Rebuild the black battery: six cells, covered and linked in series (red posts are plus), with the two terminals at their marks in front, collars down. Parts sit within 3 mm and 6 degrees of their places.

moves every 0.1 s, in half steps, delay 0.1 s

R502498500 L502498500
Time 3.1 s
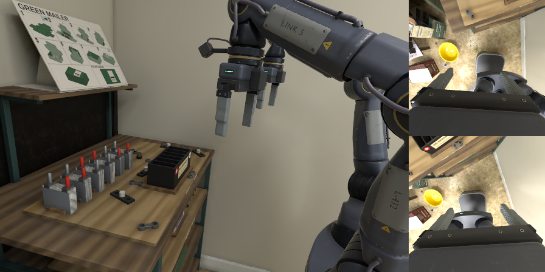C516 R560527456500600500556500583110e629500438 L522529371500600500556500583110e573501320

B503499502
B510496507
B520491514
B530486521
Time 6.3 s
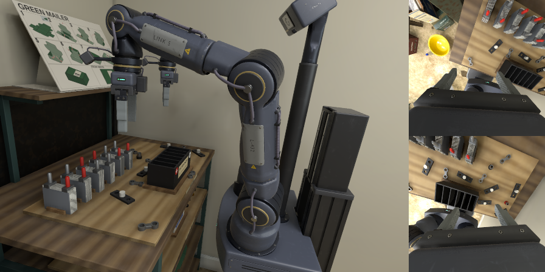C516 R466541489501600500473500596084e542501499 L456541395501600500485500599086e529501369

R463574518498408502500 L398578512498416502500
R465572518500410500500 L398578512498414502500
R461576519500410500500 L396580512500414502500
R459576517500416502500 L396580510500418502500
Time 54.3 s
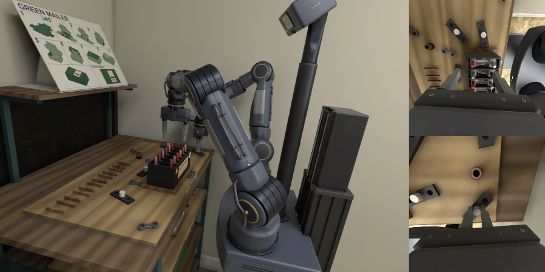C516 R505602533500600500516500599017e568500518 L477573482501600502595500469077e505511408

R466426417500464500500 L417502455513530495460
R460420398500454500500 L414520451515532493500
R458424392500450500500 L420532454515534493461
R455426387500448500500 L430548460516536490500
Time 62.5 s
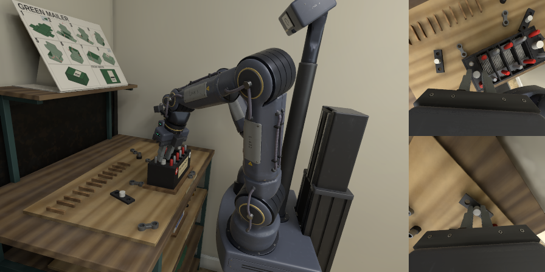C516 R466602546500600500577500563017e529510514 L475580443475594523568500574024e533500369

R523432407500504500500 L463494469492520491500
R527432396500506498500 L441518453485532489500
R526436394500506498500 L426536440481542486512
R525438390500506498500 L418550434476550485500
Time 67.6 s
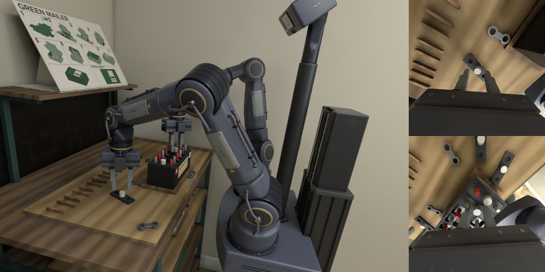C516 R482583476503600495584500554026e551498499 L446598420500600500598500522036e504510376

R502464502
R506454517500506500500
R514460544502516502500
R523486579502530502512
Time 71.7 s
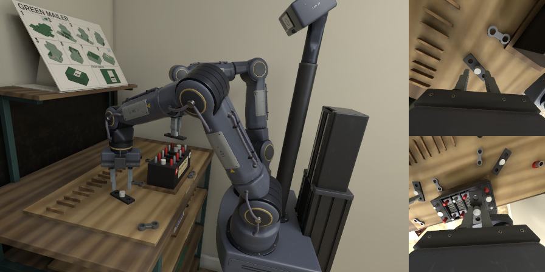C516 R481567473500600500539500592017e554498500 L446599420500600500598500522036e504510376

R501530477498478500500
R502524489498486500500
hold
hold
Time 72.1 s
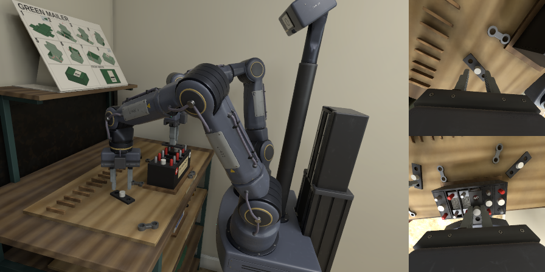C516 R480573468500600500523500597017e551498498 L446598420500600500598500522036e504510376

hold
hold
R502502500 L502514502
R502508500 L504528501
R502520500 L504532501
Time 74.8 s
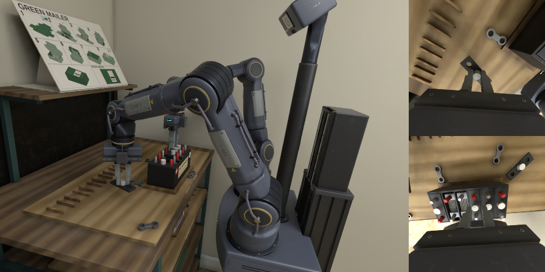C516 R480576470500600500522500598024e550498499 L448591421499600500596500526017e506509376

R471478602500502500500 L552390550500476500500
R466496618500504500500e489504517 L573418572500476498500
R468516615 L586452584500476498500
R470542609502504500500 L593484590500478498500
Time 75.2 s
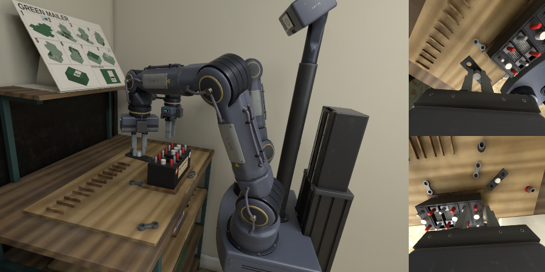C516 R474572488500600500524500597036e550499503 L457573431499600500592501540017e515504378

R473566594 L588508585500482500500
R480586570500504502500 L570520569500486500500
R487596546 L551520546502492500500
R494582522 L527512523502496500500
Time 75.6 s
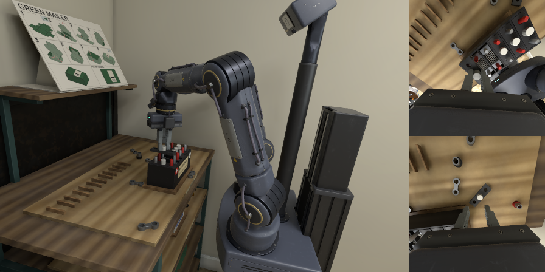C516 R468588509500600500527500596036e543502505 L475573449500600499585501553017e517502383

R499558506
R502530500
R502508500500502500500
hold
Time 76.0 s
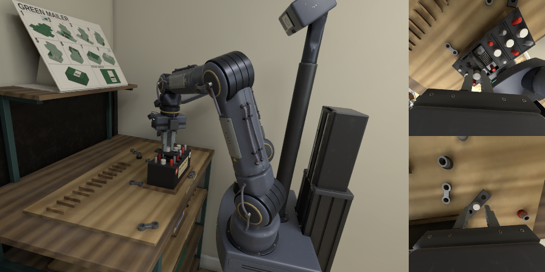C516 R467599511500600500527500596036e537504506 L477574451500600500584500554017e517502384

hold
hold
hold
R502498498
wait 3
R502514498 L500504500
R502528498 L500510502500498498500
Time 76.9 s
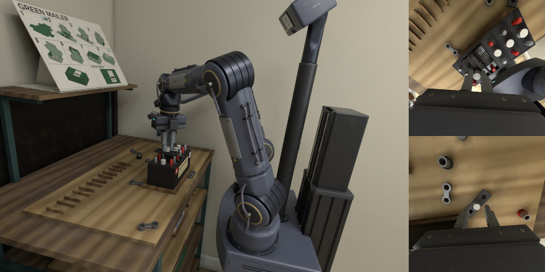C516 R467598510500600500528500596036e537504506 L477574451500600500584500554017e517502384

R500532498 L500518502
R500522500 L500524500
R502512500 L502530498
L503528497
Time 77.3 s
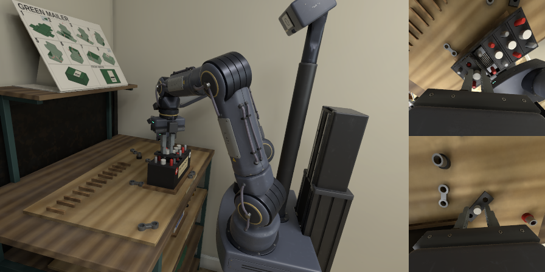C516 R467604510500600500527500596036e534505505 L477577451501600500584499554017e516503385

L504524499
L502518500
L502510500
hold
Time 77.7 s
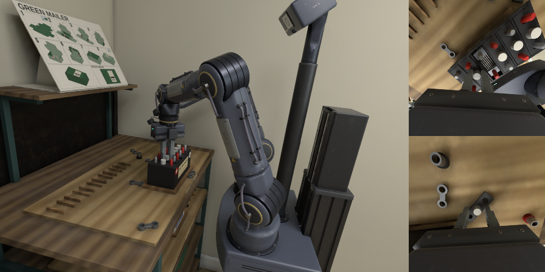C516 R467605510500600500528500596036e534505505 L477583451501600500584499554017e515503386

L502500500
hold
R502498500500498500474 L502500500500500500510
L502500500500500500507
hold
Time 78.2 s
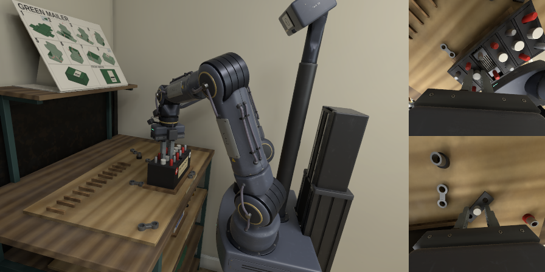C516 R467605510500600500527500596036e534505505 L477583451500600500584500554017e515503386

hold
hold
hold
R502494500 L502494500
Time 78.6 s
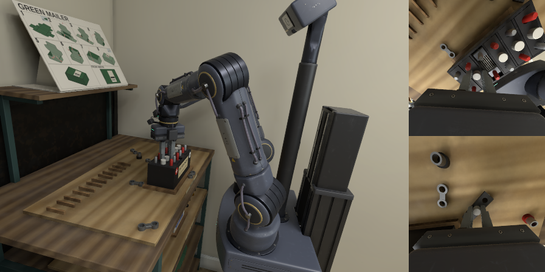C516 R467605510500600500527500596017e534505505 L477583451501600500584500554024e515503386

R502472500500496500500 L502474500
R502442498500490500500 L501454494500496500500
R502406489500478500500 L501454467500484500500
R504380481502468500500 L501468436500468500510
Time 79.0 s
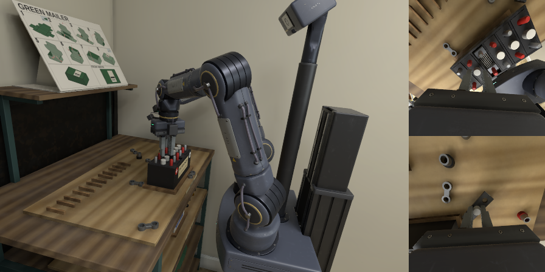C516 R467597510500600500522500598017e537504506 L477577450501600500583500556024e516503385

R508368463502460502500 L499492400500448500500
R515376446500456500500 L498514376500432500500
R519396418500454500500 L497530362500420500500
R524424394500452498500 L497540362500414500500
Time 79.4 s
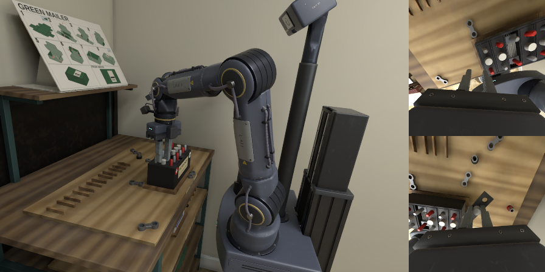C516 R469572502500600500494500600017e546501507 L476577429500600500555500583033e526501375

R528464375500452500500 L496548366500412500500
R531498369500454500500 L496552370498414500500
R530526373500460500500e494496464 L497558380498422500500
R526540386500464498500 L499562392498432500500
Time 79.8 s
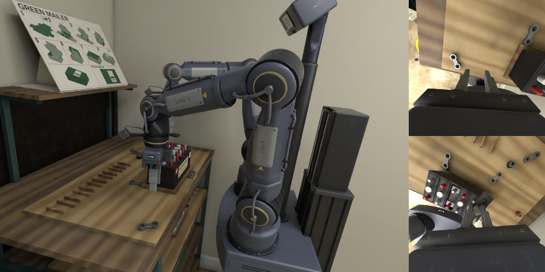C516 R475566476500600501461499592017e549499503 L475587402500600501497499600034e537501365

R521542409498474500500 L499560418498450500500
R517534437498484500500 L500550451498470500500
R510516469 L502528481498486500500
hold
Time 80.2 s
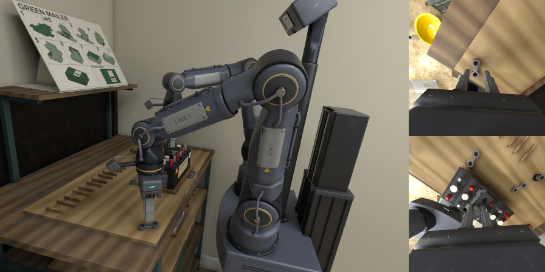C516 R479574459500600500447500585017e546499497 L475599387500600500465500594034e539501364

R502498502 L502498502
hold
hold
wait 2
R501500504
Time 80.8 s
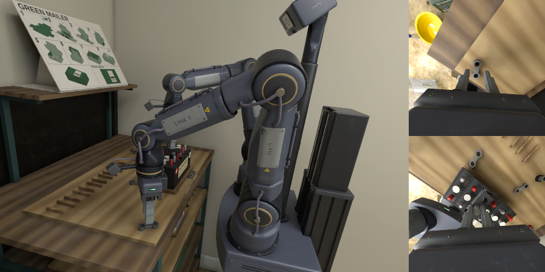C516 R479574459500600500447500585017e546499496 L475600387500600500464500593034e538501364

hold
L500500502
hold
hold
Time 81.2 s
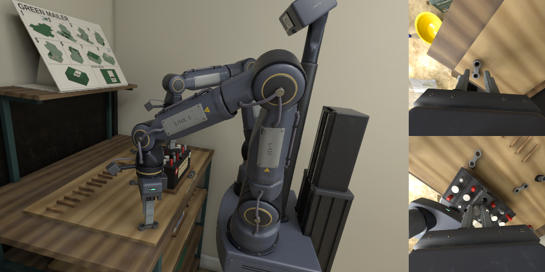C516 R479574459500600500447500585017e546499496 L475600387500600500464500593034e538501364

R502502500500498500500 L504516499
R504506499 L506532499502502500500
R504516499 L504536499
R502524502 L502526502
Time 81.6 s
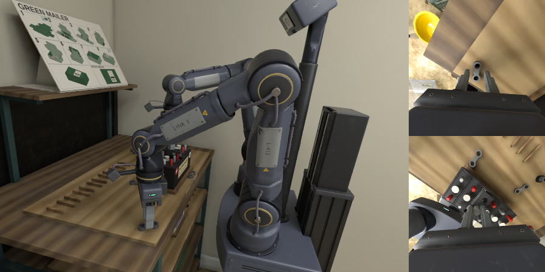C516 R479575459500600500446500584017e546499496 L475604387501600500465500594034e536501365

R502530502 L502514502
R502528502
R502524502
R502518502
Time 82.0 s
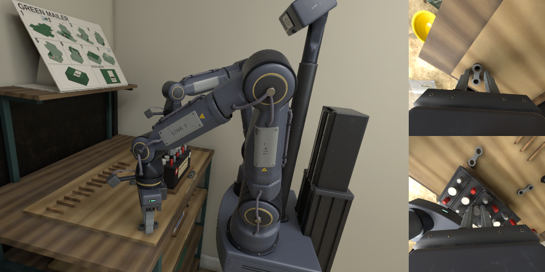C516 R479581459500600500446500584017e544500496 L475607387501600501465500594034e534501365

R502512500
hold
hold
R502500502500500500510 L502498502500500502474
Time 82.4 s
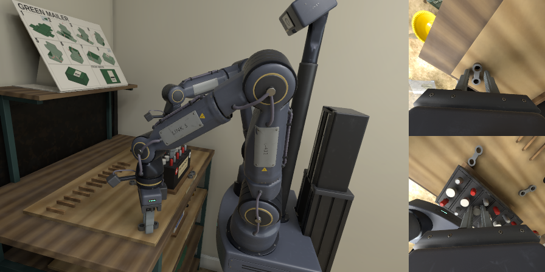C516 R479583459500600500446500584017e544500495 L475607387500600501465500594034e534501365

R502500502500500500507
hold
L500500500
hold
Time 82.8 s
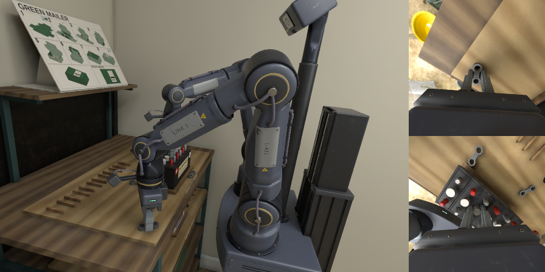C516 R479583459500600500446500584025e544500495 L475607387500600501465499594016e535501365

hold
R502494500 L502496502
R502472500500502500500 L501474504500510500500
R499448504500504500500 L501446512500524500500
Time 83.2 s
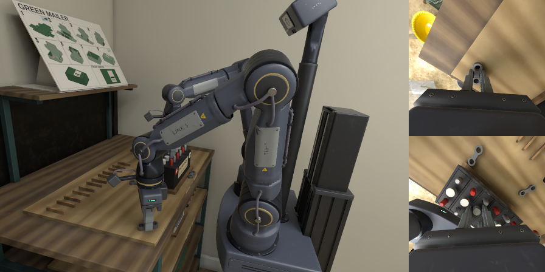C516 R479583459500600500446500584024e544500495 L475607387500600501465499594015e534501365

R483444524500516500500 L502418538498548500500
R463460549500530500510 L502408567498568500500
R439488577500548500500 L498412595500584500500
R423512597500562500500 L497422611500594498500
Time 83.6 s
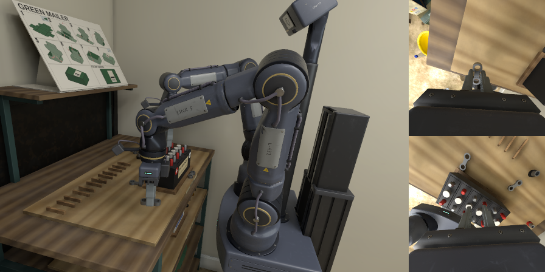C516 R475574464500600500456500590024e544500497 L475592394499600500495500600015e540501364

R416532604500570500500 L499440617500596498500
R416540604500574500500 L500448621500598500500
R418546604500576502500 L500458623500598500500
R420548601500576502500 L498466625500598500500
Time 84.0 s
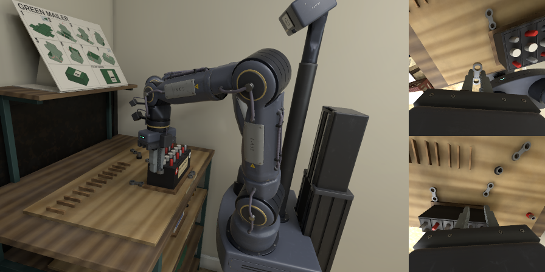C516 R455580486501600500509500600034e533504496 L474577421500600500567500575015e532501369

R421550599500576502500 L499472627502596500500
R417556600500576502500 L498478633502596502500
R421556597500568502500 L498488631502588502500
R427554589500558502500 L498500625500580500500
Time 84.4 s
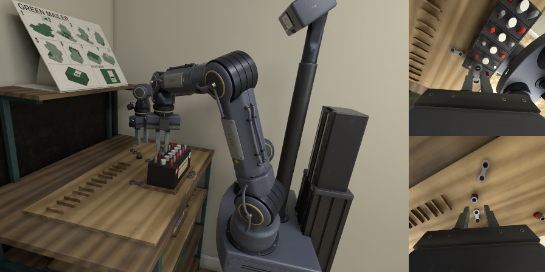C516 R438591507500600500559500581034e517514498 L473572448500600500599500516015e518502381

R443542570500542502500 L499514592500556500500
R461528547502526502500 L502524559502534502500
R480512523502512500500 L503516524502516502500
L502506508
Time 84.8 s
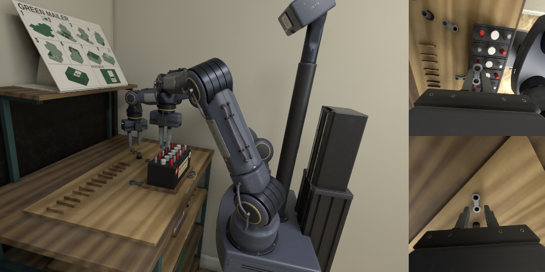C516 R428599520500600500578500563034e504528502 L472575464500600500598500481015e508507395

R502500500
hold
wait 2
R502496498 L501498496
R501496496
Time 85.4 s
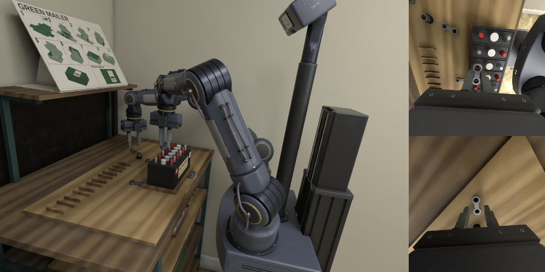C516 R427600521500600500579499562034e503530502 L472576466500600500598500479015e507507396

L501498496
hold
hold
hold
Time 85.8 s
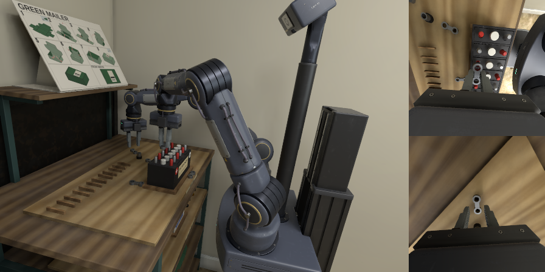C516 R427599520500600500579499562034e503530502 L472576465500600500598500479015e507507395

R502516500 L503504497
R502534502498500502500 L503510497500502500500
R502538502 L503520497
R502526500 L502526500
R502514498 L502528500
